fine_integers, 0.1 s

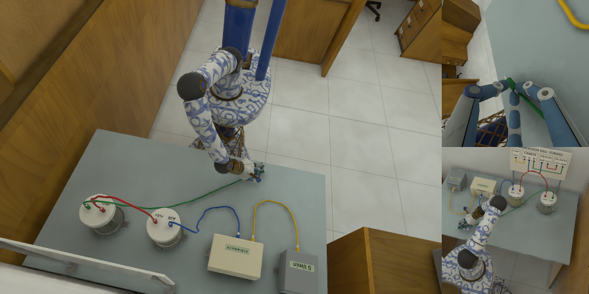R 390 223 32, -35 63 -69, 35 -60 -72, 11, tips 0 -21 146, 8 4 146, -10 4 147. Base. Camera 951 82 1102, -52 -4 -85, -19 98 7
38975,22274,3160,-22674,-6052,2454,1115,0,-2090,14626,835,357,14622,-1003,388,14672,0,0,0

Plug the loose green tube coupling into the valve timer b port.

39555,22073,4973,-22665,-6049,2466,9,0,-2104,14631,-757,246,13772,310,191,14139,11,0,-1
